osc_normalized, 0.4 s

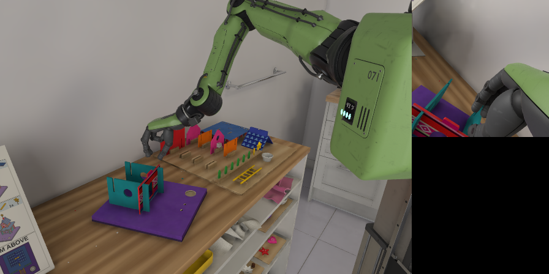R 465 -379 1048, 22 -3 -98, 92 -34 21, 18, tips 15 30 125, 24 63 126, 6 64 126, -10 40 66. Base. Camera 421 415 1439, -12 -91 -39, -99 12 3

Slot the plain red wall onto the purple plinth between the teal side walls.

[0.130, -0.525, -0.139, 0.120, 0.007, -0.160, 0.62, 0.000, 0.000, 0.000, 0.000, 0.000, 0.000, 0.000, 0.000, 0.000, 0.000, 0.000, 0.000, 0.000, 0.000, 0.000]
